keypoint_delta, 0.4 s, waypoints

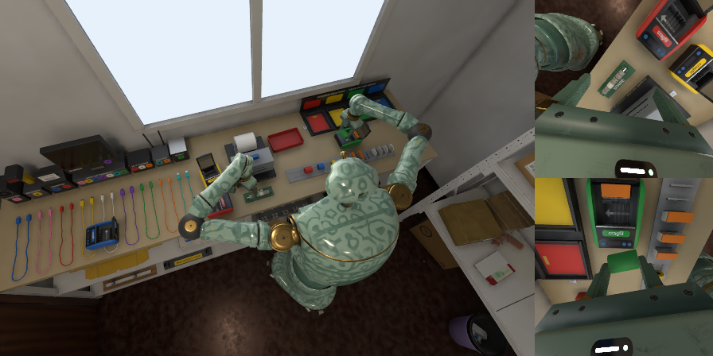R 456 1089 842, -1 100 -1, 55 -1 -84, 50. L -69 1048 481, 0 100 -1, -73 1 68, 110. Base. Camera 2043, 3 89 45, 100 -3 0

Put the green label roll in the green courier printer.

R554518542519500502482500498 L500500500 B500500500
